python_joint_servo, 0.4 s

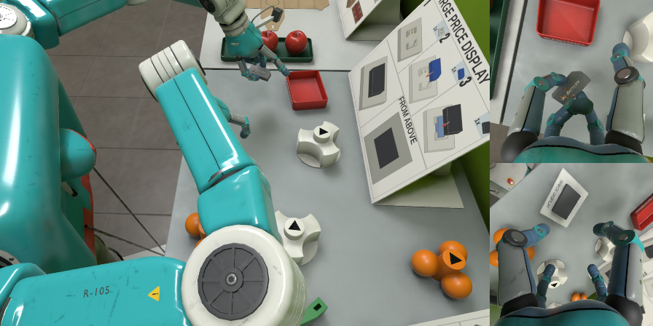R joints 102 44 -69 118 91 -81 107, 392 -37 159, 27 19 -94, 95 -18 24, 79, tips 0 -46 123, 47 0 123, 0 46 123, -47 0 123. L joints 77 51 -54 101 -108 89 15, 550 180 114, 37 -8 -92, 61 -72 31, 43, tips 0 74 123, 18 0 124, 0 17 79, -18 0 124. Torso joints 373. Camera 310 -456 667, 18 56 -81, 95 -31 -1
right.servo_j([1.784, 0.771, -1.209, 2.065, 1.583, -1.419, 1.865])
right.gripper.move(0.079)
right.move_thumb(0.000, -0.046, 0.123)
right.move_index(0.047, 0.000, 0.123)
right.move_middle(0.000, 0.046, 0.123)
right.move_ring(-0.047, 0.000, 0.123)
left.servo_j([1.348, 0.888, -0.936, 1.755, -1.891, 1.559, 0.258])
left.gripper.move(0.043)
left.move_thumb(0.000, 0.074, 0.123)
left.move_index(0.018, 0.000, 0.124)
left.move_middle(0.000, 0.017, 0.079)
left.move_ring(-0.018, 0.000, 0.124)
torso.move(0.373)

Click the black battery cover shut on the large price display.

right.servo_j([1.783, 0.771, -1.210, 2.066, 1.583, -1.419, 1.866])
right.gripper.move(0.080)
right.move_index(0.046, 0.000, 0.123)
right.move_middle(0.000, 0.047, 0.123)
right.move_ring(-0.046, 0.000, 0.123)
left.servo_j([1.348, 0.887, -0.936, 1.755, -1.891, 1.559, 0.259])
left.move_thumb(0.000, 0.073, 0.123)
left.move_index(-0.001, 0.000, 0.115)
left.move_ring(0.001, 0.000, 0.114)
